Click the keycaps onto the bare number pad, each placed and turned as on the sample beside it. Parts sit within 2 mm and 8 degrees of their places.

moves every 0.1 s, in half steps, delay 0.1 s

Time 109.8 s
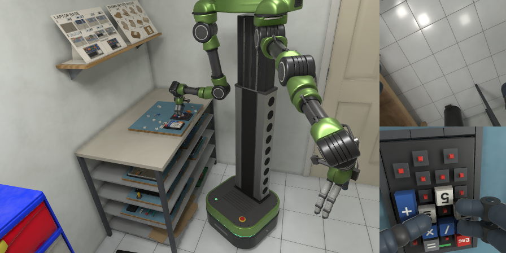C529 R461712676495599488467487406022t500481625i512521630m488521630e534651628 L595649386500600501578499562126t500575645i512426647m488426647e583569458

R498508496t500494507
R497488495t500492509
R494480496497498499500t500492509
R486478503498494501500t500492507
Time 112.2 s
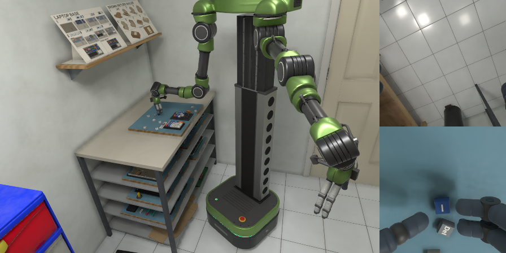C529 R416712693500600500541500409026t500478629i512521630m488521630e502652644 L595648386500600501578499562126t500575645i512426647m488426647e583570458

R501530502t500504500i500496500m500496500
R501522502t500505500i500495500m500495500
R501516502
Rt500505500i500495500m500495500
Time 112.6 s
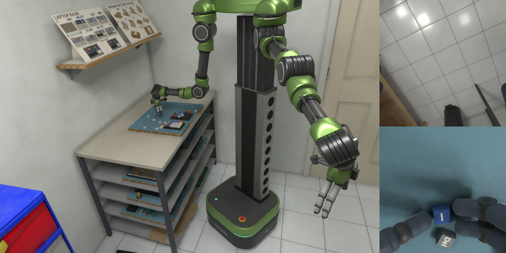C529 R416716693500600500541500409019t500481629i512517630m488517630e502652644 L595648386500600501578499562126t500575645i512426647m488426647e583570458

Rt500505500i500495500m500495500
R499500503t500501500i500499500m500499500
R499496503t500502498i500499499m500499499
R499492503
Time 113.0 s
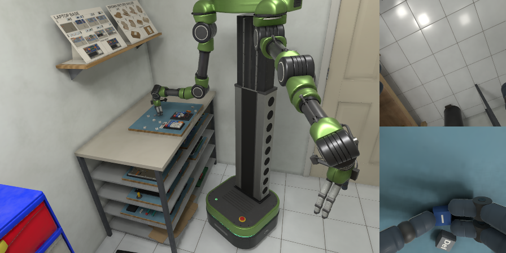C529 R416717693500600500541500409013t500484630i512514631m488515631e502652644 L595649386500600501578499562126t500575645i512426647m488426647e583570458

R501484502t500504498i500497499m500497499
R504468503502504504500t500503499
R507452501504512507500
R510448502503530512500t500502500
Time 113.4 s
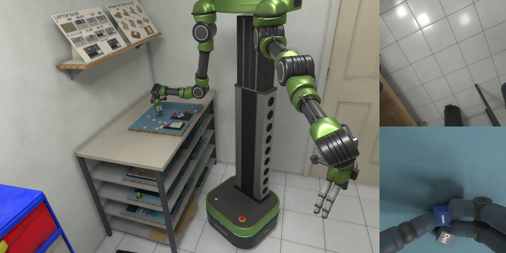C529 R416714693499600500540501409012t500485628i512514630m488514630e502652643 L595648386500600501578499562126t500575645i512426647m488426647e583570458

R515456499503552512500
R523472498502578513500
R530486497498600514500
R532494498496614520500
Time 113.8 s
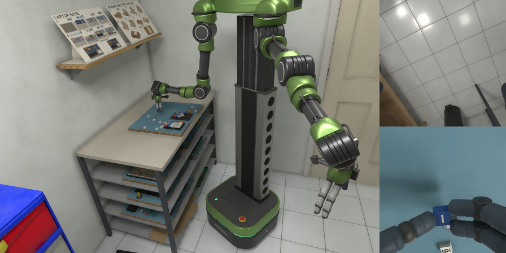C529 R419707692492600503505504400012t500485629i512514631m488514630e505653642 L595649386500600501578499562126t500575645i512426647m488426647e583570458

R535496499496620524500
R535494499495622527500
R536494496493622530500
R537494498489620532500
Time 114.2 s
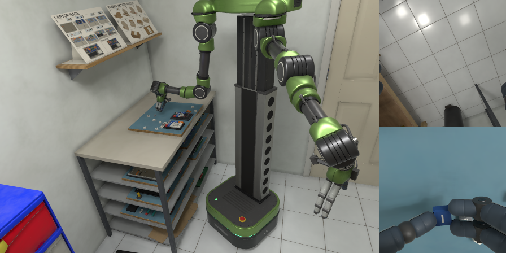C529 R424706692483598508449499414012t500485629i512514631m488514630e505653642 L595649386500600501578499562126t500575645i512426647m488426647e583570458

R537496498486620536500
R537494498482618540500
R536494496480618545500
R538494497476616547500
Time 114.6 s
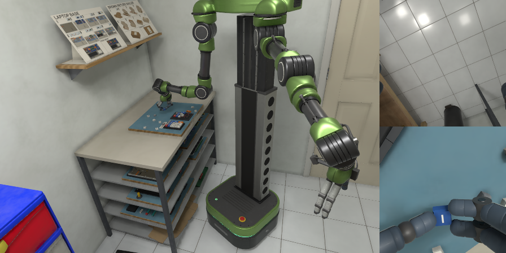C529 R429705691471594516410479463012t500485629i512514631m488514630e507653641 L595649386500600501578499562126t500575645i512426647m488426647e583570458

R538494497472614547500
R537496498467612545500
R537498498462610541500
R534500497457610535500
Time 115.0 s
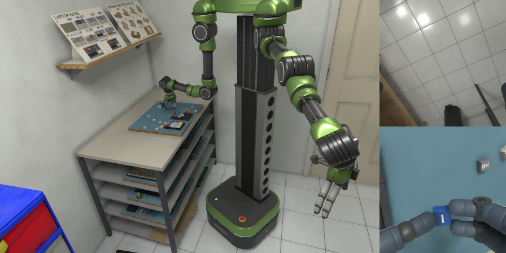C529 R434704690460588525415454525012t500485629i512514631m488514630e515653638 L595649386500600501578499562126t500575645i512426647m488426647e583570458

R534500497451610526500
R534502497445610520500
R533504499444610512500
R533506499443612506500
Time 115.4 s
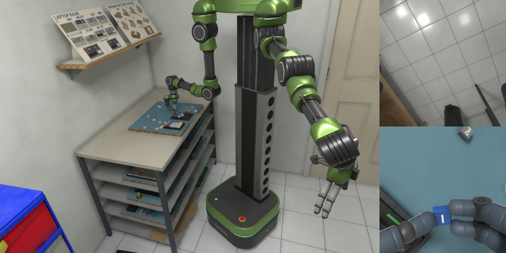C529 R440704689462589526454457578012t500485629i512514631m488514630e519653635 L595649386500600501578499562126t500575645i512426647m488426647e583570458

R530508498444614499500
R532508498447616497500
R532506498452616497500
R532506498456618497500
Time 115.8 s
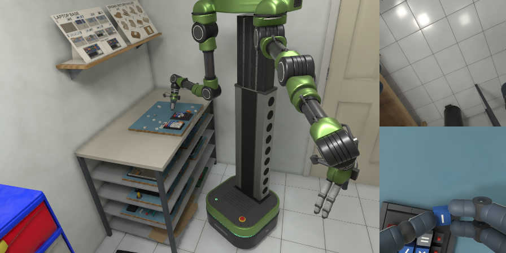C529 R445706688475595518512484598012t500485629i512514631m488514630e519653634 L595648386500600501578499562126t500575645i512426647m488426647e583570458

R532504498461620497500
R531506496466620494500
R532506498470622493500
R531506496475622494500
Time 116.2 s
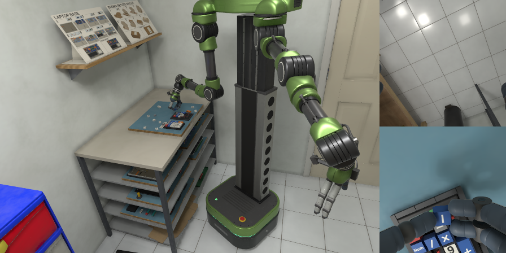C529 R450707687487599510570502572012t500485629i512514631m488514630e523653629 L595649386500600501578499562126t500575645i512426647m488426647e583570458

R532504498478622495500
R534504497483622497500
R532504498485620496500
R528508498488606495500
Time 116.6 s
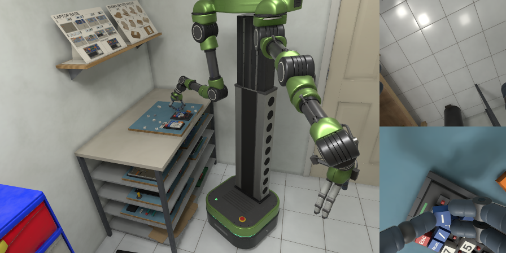C529 R456707687495600504599504513012t500485629i512514631m488514630e529651621 L595649386500600501578499562126t500575645i512426647m488426647e583570458

R521510498490586494500
R513510500496556495500
hold
hold
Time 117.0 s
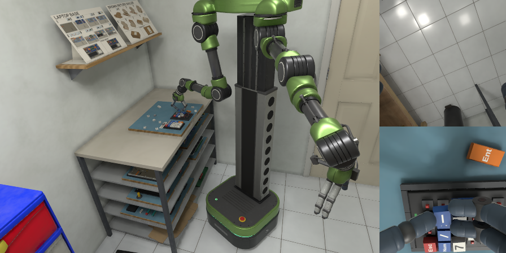C529 R459709686499600500595501468012t500485629i512514631m488514630e534649617 L595649386500600501578499562126t500575645i512426647m488426647e583569458

R501502502500504500500
hold
hold
R500506500
R500510500499502498500
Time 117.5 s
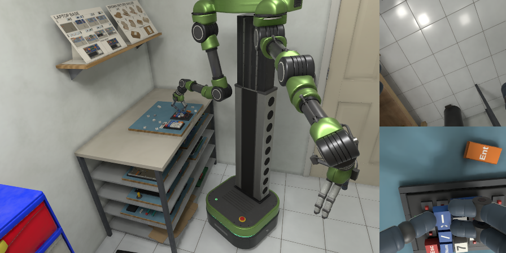C529 R459709686499600500594501465012t500485629i512514631m488514630e535649617 L595649386500600501578499562126t500575645i512426647m488426647e583569458

R500514500
R501512502
R501510502
Rt500502499i500498499m500498499
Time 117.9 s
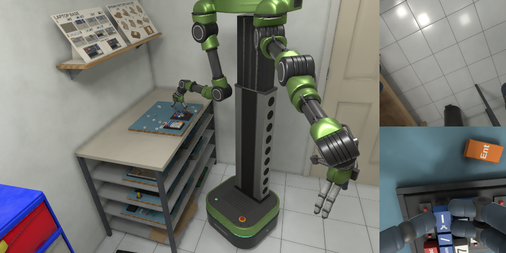C529 R459711685500600500593500464012t500485629i512514631m488514630e535649617 L595649386500600501578499562126t500575645i512426647m488426647e583569458

Rt500501500i500499500m500499500
Rt500499500i500501500m500501500
Rt500498500i500502500m500502500
Rt500496500i500504500m500504500
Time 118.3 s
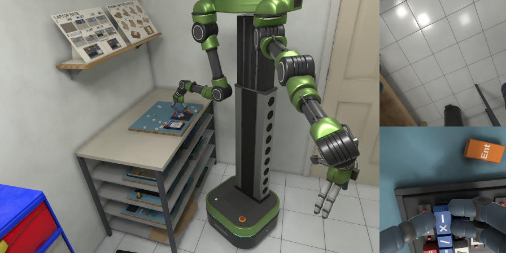C529 R459711685500600500593500464013t500484630i512514631m488515631e535649617 L595649386500600501578499562126t500575645i512426647m488426647e583569458

Rt500495500i500505500m500505500
Rt500495500i500505500m500505500
hold
hold
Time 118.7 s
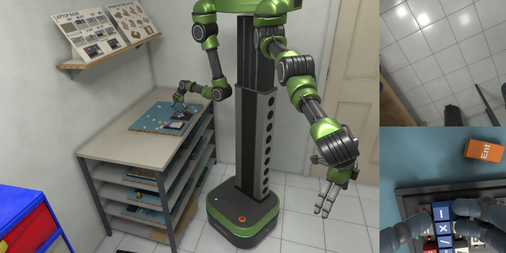C529 R459711685500600500593500464022t500480630i512519631m488519631e535649617 L595649386500600501578499562126t500575645i512426647m488426647e583569458

hold
hold
R501494502497500495500
R505488502495500489500
R517486498493500481500
